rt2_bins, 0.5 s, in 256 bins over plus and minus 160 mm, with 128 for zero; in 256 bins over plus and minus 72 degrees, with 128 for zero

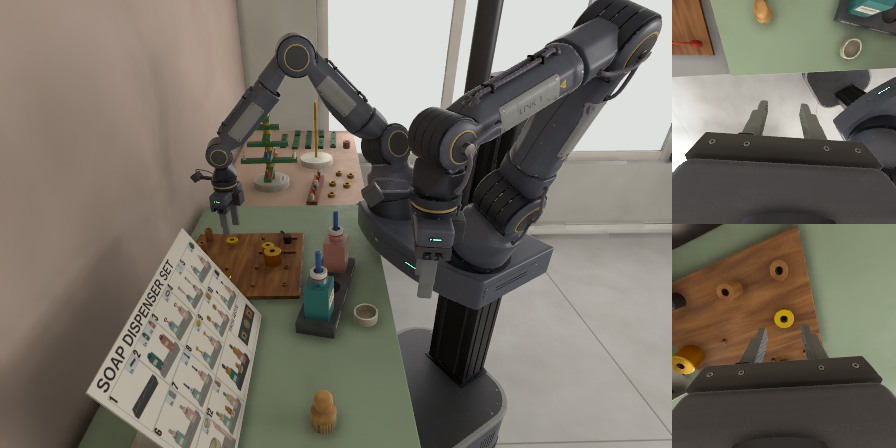R 474 -376 73, -1 0 -100, -71 -71 0, 49. L 382 292 281, 0 0 -100, -63 -78 0, 46. Base. Camera 768 644 672, -47 -73 -50, -84 54 0

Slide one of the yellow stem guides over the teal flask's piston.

0 129 126 118 128 128 128 142 128 128 128 128 128 128 149 128 128 128
